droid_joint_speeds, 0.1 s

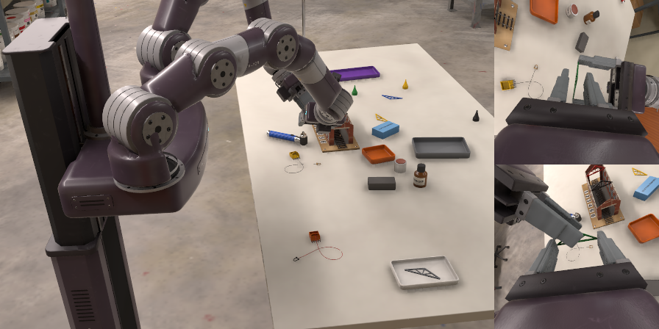R joints -41 70 6 66 90 43 60, 420 321 958, -11 81 -58, 99 2 -16, 75. L joints 47 34 34 99 81 45 74, 418 343 968, 55 -45 -71, 11 -80 59, 30. Torso joints 802. Base. Camera 272 -1141 1660, -3 87 -49, 100 0 -6

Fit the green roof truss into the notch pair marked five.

[0.00, 0.00, 0.00, 0.00, 0.00, 0.00, 0.00, 0.25, -0.01, 0.01, -0.01, -0.01, 0.00, 0.00, 0.01, 0.99, 0.000, 0.000, 0.000, 0.00]
